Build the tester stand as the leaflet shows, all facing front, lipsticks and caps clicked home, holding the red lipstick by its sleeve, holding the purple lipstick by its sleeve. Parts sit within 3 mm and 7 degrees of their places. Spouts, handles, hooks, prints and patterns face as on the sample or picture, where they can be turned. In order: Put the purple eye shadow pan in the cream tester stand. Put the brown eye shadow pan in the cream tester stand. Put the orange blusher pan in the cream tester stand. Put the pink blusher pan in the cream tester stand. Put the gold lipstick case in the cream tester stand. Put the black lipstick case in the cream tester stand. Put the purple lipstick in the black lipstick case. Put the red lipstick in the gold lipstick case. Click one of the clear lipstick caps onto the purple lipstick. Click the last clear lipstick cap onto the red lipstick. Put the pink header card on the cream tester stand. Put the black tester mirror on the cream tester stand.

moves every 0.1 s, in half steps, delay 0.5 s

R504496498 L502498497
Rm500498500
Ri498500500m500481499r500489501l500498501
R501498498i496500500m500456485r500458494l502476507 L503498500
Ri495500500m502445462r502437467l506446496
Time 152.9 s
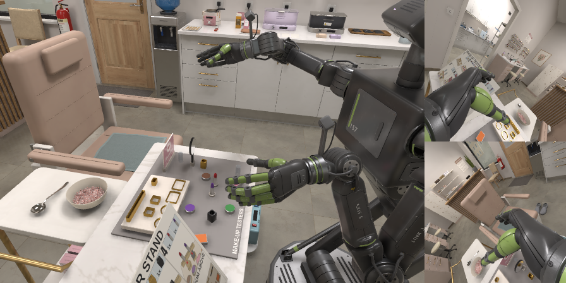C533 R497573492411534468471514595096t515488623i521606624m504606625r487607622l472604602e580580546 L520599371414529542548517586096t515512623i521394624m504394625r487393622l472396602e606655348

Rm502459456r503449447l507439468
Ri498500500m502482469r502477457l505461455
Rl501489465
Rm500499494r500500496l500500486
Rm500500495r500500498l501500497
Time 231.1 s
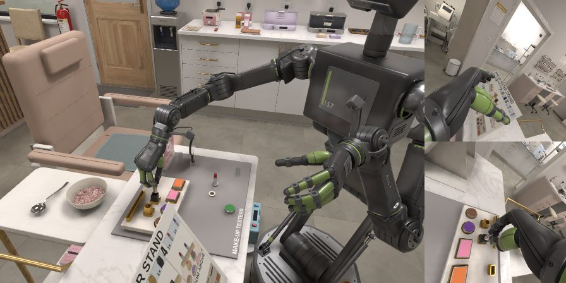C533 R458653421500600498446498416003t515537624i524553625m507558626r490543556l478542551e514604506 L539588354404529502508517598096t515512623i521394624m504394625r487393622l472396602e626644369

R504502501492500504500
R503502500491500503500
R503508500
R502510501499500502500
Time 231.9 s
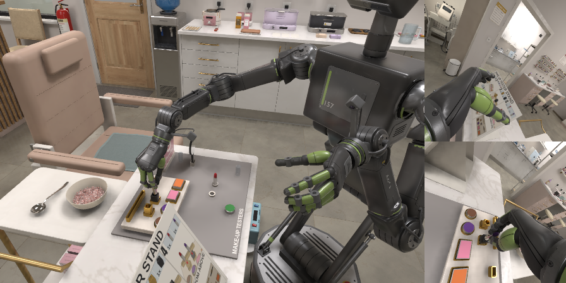C533 R458654421497600492446492416003t515537624i524553625m506558626r490543556l478542551e515606508 L539588354404529502508517598096t515512623i521394624m504394625r487393622l472396602e626644369

R503510500
hold
Rt501518494m499487494
Rt501520492i497491496m499486493
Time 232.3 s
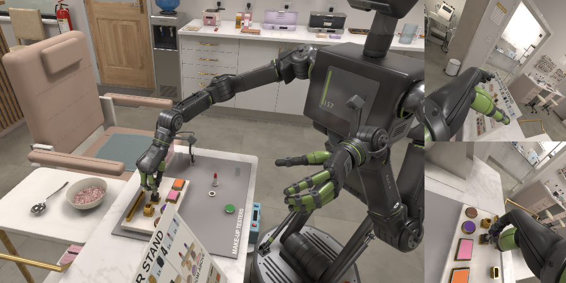C533 R458657421496600492446491416003t515537624i524553625m506558626r490543556l478542551e516608508 L539588354404529502508517598096t515512623i521394624m504394625r487393622l472396602e626644369

Rt502522491i497490496m499485492
R503506502
R503512502
R503516502
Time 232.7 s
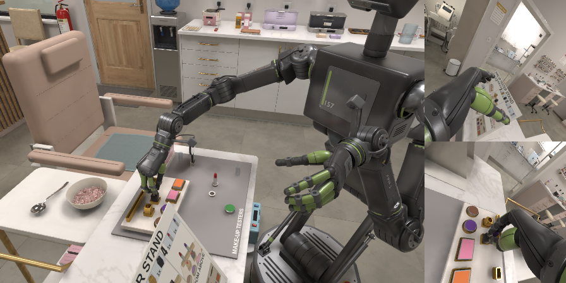C533 R458659421496600492446491416003t515537624i524553625m506558626r490543556l478542551e516608508 L539588354404529502508517598096t515512623i521394624m504394625r487393622l472396602e626644369

R502520504
R502526504
R504530505t500520492m502486493
Rt502522491m502489495
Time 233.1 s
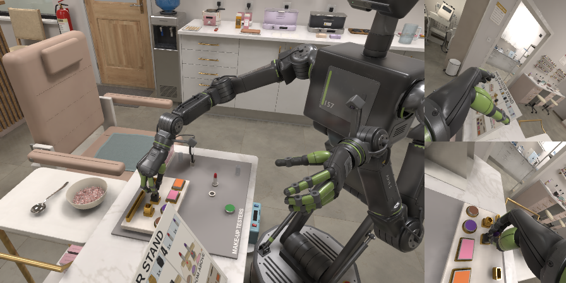C533 R458660421496600492446491416002t515538624i524553625m504557625r490543556l478542551e516609508 L539588354404529502508517598096t515512623i521394624m504394625r487393622l472396602e626644369

hold
hold
R503520502
R503512502
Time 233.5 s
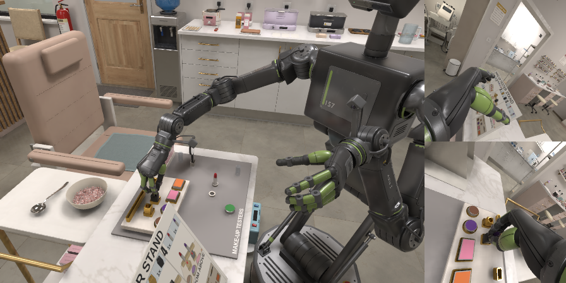C533 R458660421495599491446490416000t516539623i524552625m503556624r490543556l478542551e517609507 L540588354404529502508517598096t515512623i521394624m504394625r487393622l472396602e626644369

R502504501
R502498501
R503494500
R504490501
R504486501
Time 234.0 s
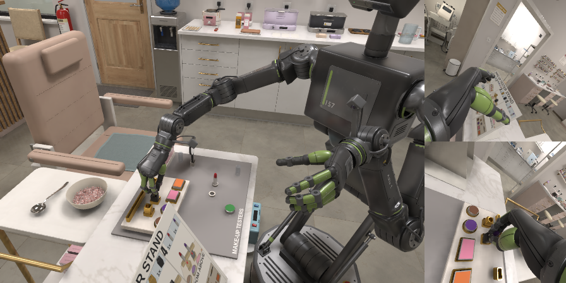C533 R458660421495599491446490416000t516539623i524552625m504557625r490543556l478542551e517609508 L540588354404529502508517598096t515512623i521394624m504394625r487393622l472396602e626644369

R503484500t500514495i498493497m501490496
Rt500513495
R503494500
Rm501489495
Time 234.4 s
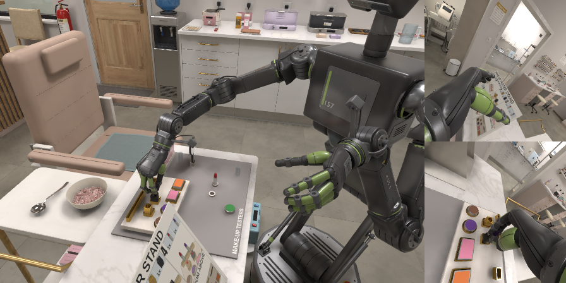C533 R458660421496600492446491416001t516540623i524553625m504558625r490543556l478542551e516609507 L539588354404530502508517598096t515512623i521394624m504394625r487393622l472396602e626644369

hold
hold
R504500501t500515495
R504506501
